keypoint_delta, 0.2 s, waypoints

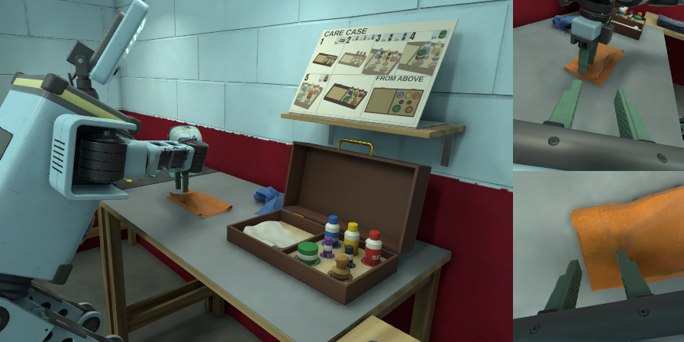R -287 442 1408, 2 100 -3, 67 -3 -74, 44. L -472 353 1491, 83 25 -50, -52 1 -85, 41. Base. Camera 477, 1 25 97, 100 -3 0

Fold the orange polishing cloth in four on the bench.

R500516503500499500500499500 L500500500 B500500500
